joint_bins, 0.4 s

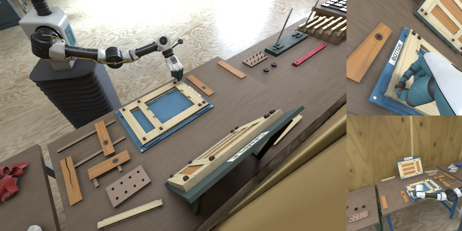R joints 65 -11 43 -43 -87 68, 700 -220 876, 2 -5 -100, 46 -89 5, 2, tips 15 34 124, 16 58 125, 7 45 63, -10 43 55, -22 42 51. Torso joints 257. Base. Camera 628 -1039 1560, 1 62 -79, 99 -10 -6

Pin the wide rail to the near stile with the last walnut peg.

127 128 126 128 130 130 1 128 128 128 128 129 128 128 128 128 128 128 128 128 128 128 128 128 128 128
